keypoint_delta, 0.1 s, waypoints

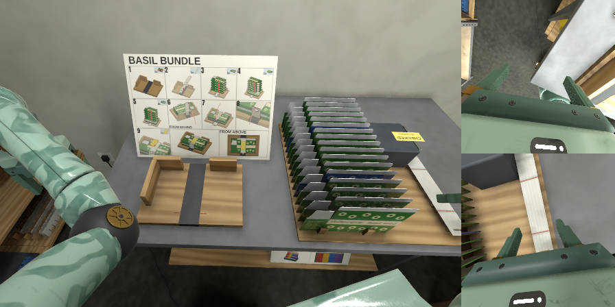R 552 465 247, 2 89 46, 100 0 -4, 70. L -392 433 272, 2 100 -7, 97 0 26, 110. Base. Head -15 50. Camera 536, 0 77 64, 100 0 0

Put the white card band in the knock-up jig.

R498539500505501499496500500 L500500499500501502500501502 B500500500 E501500
